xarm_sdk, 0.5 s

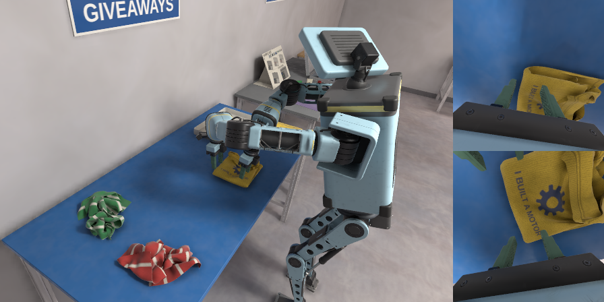R 396 161 875, 11 0 -99, 0 -100 0, 50. L 537 173 876, -11 1 -99, 1 -100 -1, 50. Base. Camera 3 1149 1694, 37 -74 -56, -87 -50 8
right.set_servo_cartesian([396.4, 161.0, 875.3, -179.8, -6.1, -0.3])
right.set_gripper_position(387)
left.set_servo_cartesian([537.0, 173.3, 876.4, -179.6, 6.2, 0.4])
left.set_gripper_position(386)
base.move(0.0, 0.0, 0.0)

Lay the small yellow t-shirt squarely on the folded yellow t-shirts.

right.set_servo_cartesian([397.0, 163.3, 871.0, -179.6, -6.2, -0.3])
left.set_servo_cartesian([536.7, 175.5, 872.4, -179.5, 6.1, 0.4])
base.move(0.0, 0.1, 0.0)
